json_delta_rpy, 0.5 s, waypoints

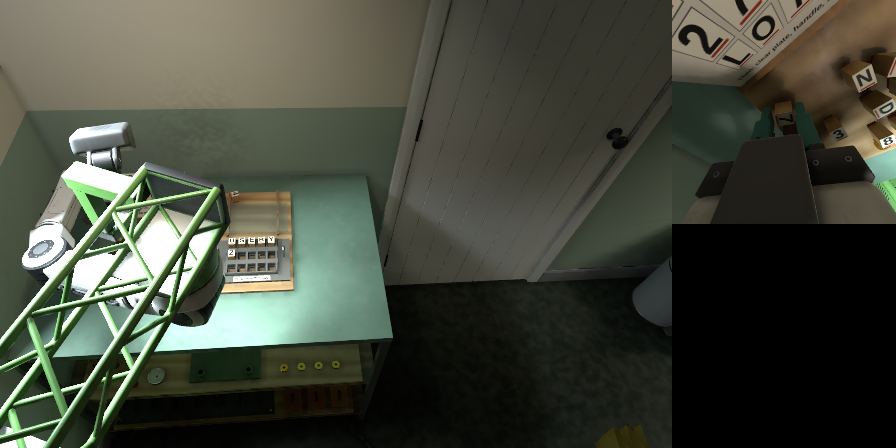R 644 466 47, 0 0 -100, -7 -100 0, 33. Base. Camera -30 -364 1266, 59 14 -79, 31 -95 6

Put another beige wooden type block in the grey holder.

{"arm": {"position": {"x": -0.6, "y": -0.5, "z": -0.4}, "rotation": {"roll": 0.0, "pitch": 0.0, "yaw": -0.5}, "grip": 0.00}, "base": {"forward": -0.1, "left": 0.2, "turn_left": 0.0}}
